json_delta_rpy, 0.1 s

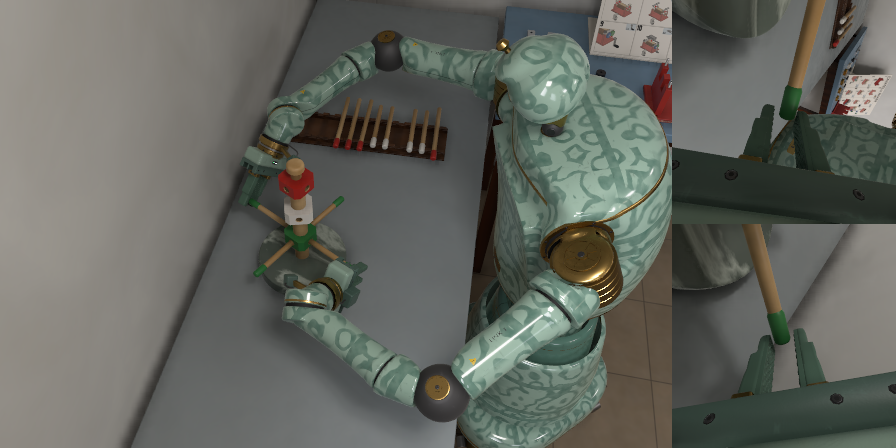R 713 -160 97, 46 53 -71, 49 51 70, 21. L 476 60 98, -53 -68 -50, -35 -36 87, 21. Base. Camera 555 852 1232, -3 -63 -77, -100 5 -1

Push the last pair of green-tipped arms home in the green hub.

{"right": {"position": {"x": 0.6, "y": -1.3, "z": -0.8}}, "left": {"position": {"x": -0.8, "y": 0.9, "z": -0.1}, "rotation": {"roll": 0.4, "pitch": -0.1, "yaw": -0.1}}}
